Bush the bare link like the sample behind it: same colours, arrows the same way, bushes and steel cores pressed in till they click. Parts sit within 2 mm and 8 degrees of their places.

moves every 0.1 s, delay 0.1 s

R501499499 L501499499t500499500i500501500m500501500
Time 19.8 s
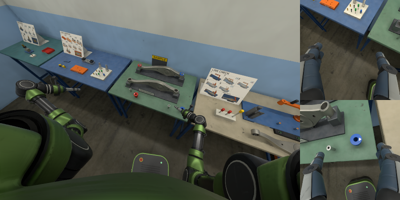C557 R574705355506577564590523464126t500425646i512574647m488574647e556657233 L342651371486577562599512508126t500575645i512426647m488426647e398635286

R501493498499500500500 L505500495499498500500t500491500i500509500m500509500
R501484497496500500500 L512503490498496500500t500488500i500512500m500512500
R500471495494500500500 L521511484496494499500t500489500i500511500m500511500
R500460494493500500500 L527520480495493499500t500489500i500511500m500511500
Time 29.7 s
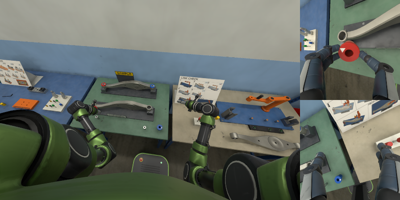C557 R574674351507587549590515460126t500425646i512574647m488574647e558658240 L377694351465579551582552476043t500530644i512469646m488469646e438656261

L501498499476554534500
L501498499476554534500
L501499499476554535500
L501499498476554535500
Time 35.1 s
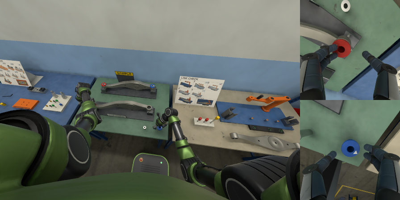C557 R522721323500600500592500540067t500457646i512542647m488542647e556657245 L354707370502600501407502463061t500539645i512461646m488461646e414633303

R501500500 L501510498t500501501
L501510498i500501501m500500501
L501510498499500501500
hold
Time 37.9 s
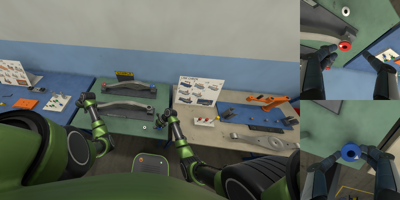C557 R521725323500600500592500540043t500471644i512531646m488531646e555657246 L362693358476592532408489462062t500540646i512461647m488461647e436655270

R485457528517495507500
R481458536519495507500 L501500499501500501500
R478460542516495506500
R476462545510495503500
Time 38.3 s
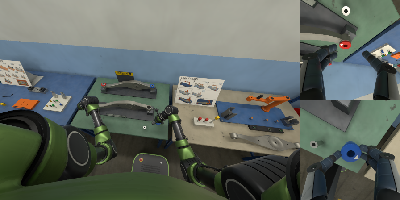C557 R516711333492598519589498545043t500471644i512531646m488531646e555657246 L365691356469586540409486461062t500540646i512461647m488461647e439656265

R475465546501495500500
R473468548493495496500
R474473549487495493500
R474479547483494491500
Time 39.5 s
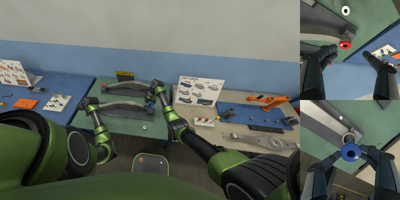C557 R499696364501600500582499558043t500471644i512531646m488531646e539638291 L365692355469586540409486461062t500540646i512461647m488461647e440656264

hold
hold
hold
hold
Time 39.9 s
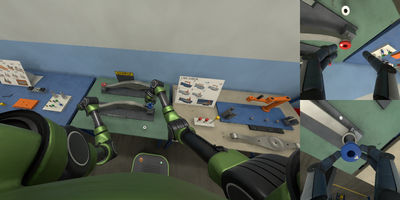C557 R499696364501600501582499558043t500471644i512531646m488531646e539638291 L365692355469586540409486461062t500540646i512461647m488461647e440656264

hold
R502499498
R502498497 L502499499
hold
R502499498
hold
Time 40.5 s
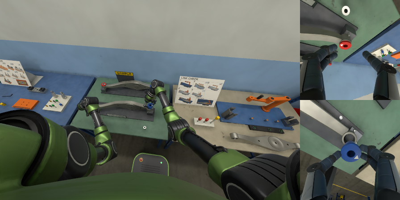C557 R499696363501600501582499558043t500471644i512531646m488531646e540639291 L365692355469586540409486461062t500540646i512461647m488461647e440656264

hold
hold
R497500503 L503506493498498498500t500494500i500505500m500505500
R493501508500499500500 L505516488497496496500t500490500
R492503509 L507530484499494496500t500495500i500505500m500505500
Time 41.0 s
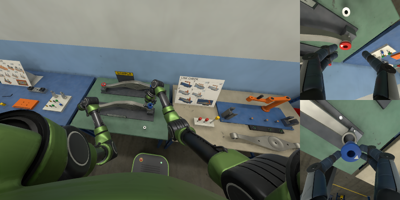C557 R499697364501600501582499558043t500471644i512531646m488531646e539638291 L365693354470587539409486460057t500537646i512463647m488463647e440656264

R493504507 L508541483502494498500t500495500i500505500m500505500
R497506503 L508543484499494497500i500505500m500505500
R499507500 L506539486494495493500t500497499i500502499m500502499
R501508499 L504530491488496489500t500491498i500506499m500506499
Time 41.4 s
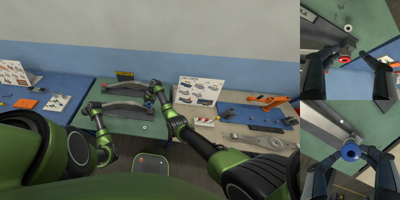C557 R496698367502600500581499558043t500471644i512531646m488531646e538635295 L368707349471589536412490454045t500531646i512469647m488469647e442657260

R501510499 L502523494485496486500t500499500i500502500m500502500
R500512500 L501516497484497486500
R500515499 L501512498483497486500t500504501
R501516499 L501508498483498486500t500502500
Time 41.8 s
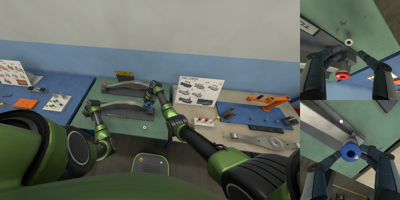C557 R496702367501600500581499558043t500471644i512530646m488531646e537635295 L369716347484597519413496451040t500529646i512471647m488471646e437655268

R501517498 L501506499483498486500
R502516498 L501508498488498490500
R501515498 L501510499493498494500
R501512498 L501508498
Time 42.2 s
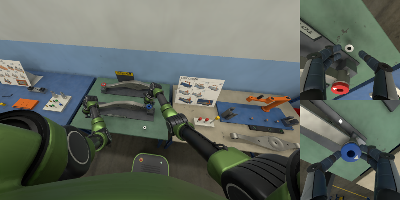C557 R496709367501600500581499558043t500471644i512530646m488531646e537634296 L369719346499600501414500449042t500530645i512471647m488471646e430651279

R501509499
R501507498
hold
hold
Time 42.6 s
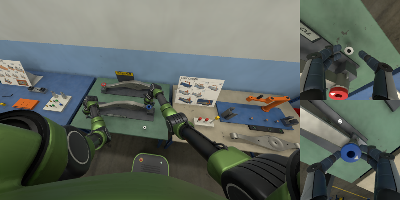C557 R496711368501600501581498558043t500471644i512530646m488531646e537633298 L369721346500600500414500448042t500530645i512471647m488471646e428650282

hold
hold
hold
L500500501
hold
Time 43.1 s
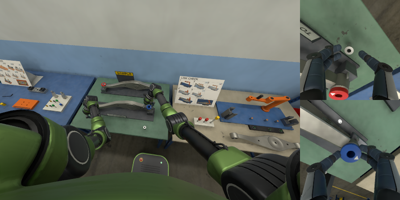C557 R496711368501600501581498558042t500471644i512530646m488531646e536632298 L369721346500600500414500448042t500530645i512471647m488471646e428650282

hold
hold
hold
R502503498t500507499i500494499m500492499 L500504501t500499500i500501500m500501500
R501501498t500499500i500499500m500499500 L500509502t500493498i500505499m500505499
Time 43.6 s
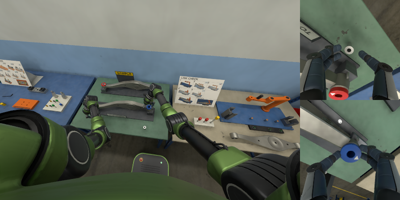C557 R496711368501600501581498558042t500471644i512530646m488531646e536632298 L369721347500600500414500448042t500530645i512471647m488471646e428650283

Rt500499500i500501500m500501500 L500512503t500498500i500501500m500501500
R501501498t500498500i500503500m500503500 L500512502t500494499i500505499m500505499
R501499498t500497500i500504500m500504500 L500511501t500499501i500502501m500502501
R501496498t500492500i500508500m500508500 L501509499t500499500i500502500m500501500
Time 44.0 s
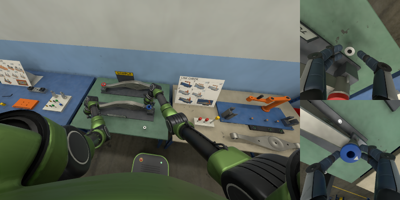C557 R496711367501600501581498558047t500468644i512532646m488533646e537633297 L369725347500600500414500448035t500526645i512474646m488474646e427649284

R501488498501500500500t500491500i500508500 L501506499t500494499i500505499m500505499
R502480497503500501500t500494501i500505501m500504501 Lt500494500i500507500m500507500
R505476491508500504500m500501500 Lt500490501i500511501m500511501
R508475484513500507500 Lt500492501i500510501m500510501
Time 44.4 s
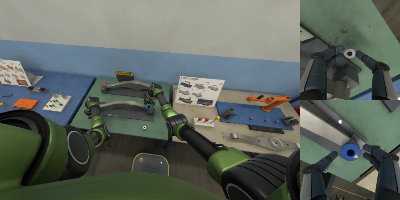C557 R496708367501600502581498558063t500460645i512540646m488540647e537635295 L369728347500600500414500448024t500520644i512479646m488479646e427648284

R512474475517500509500 Lt500495499i500504499m500504499
R514473470518499509500 L501499498t500490495i500508496m500507496
R515475467518500509500 Lt500485493i500513494m500509495
R514478468519500509500 L500497499t500488495m500508497
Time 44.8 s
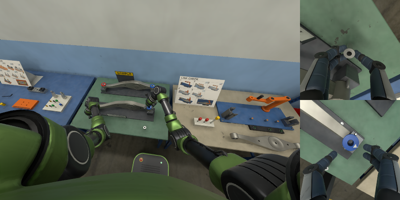C557 R499699361492598519581495558064t500459645i512540647m488540646e544647277 L369728347500600500414500448011t500514645i512484647m488488645e427648284

R513484471519500509500 L500487500503503502500t500489496i500516494
R512490475518500509500 L501475500506505505500
R508494483512500506500 L501461501510508509500t500494498i500513496m500499501
R505497491 L500450504513509512500t500493497i500513495
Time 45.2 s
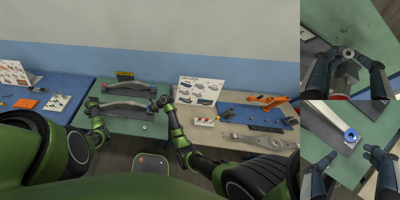C557 R503692351482590540582492556064t500459645i512540647m488540646e552655257 L369724348498600503413500451006t500512644i512484647m488493643e428650282

L498445509515510513500t500491496i500515494m500501499
R501500499501500500500 L496444514514510513500t500489496i500516494m500504499
L492445522508511510500t500489495i500516493m500504498
L489448530502511505500i500517493
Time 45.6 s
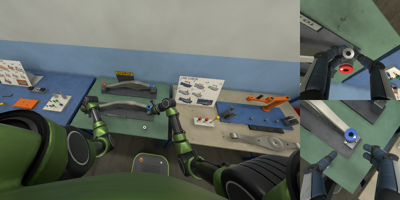C557 R504692350479587545582491556064t500459645i512540647m488540646e553656253 L367707351485597520408494461007t500512644i512484647m488493644e435654272

L485456538494511497500t500488495m500504498
L483468542489510491500
L483486539485510487500
L487503532485510486500
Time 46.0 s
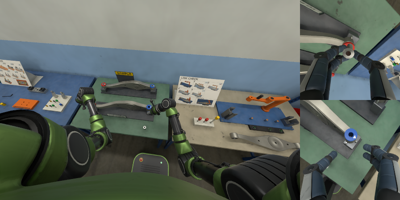C557 R504692350479587545582490556064t500459645i512540647m488540646e553656252 L362691364487598518404493473006t500512644i512484647m488494643e428649283

L492513519488509488500
L497516509491507490500
L500511501495504494500
L501504499
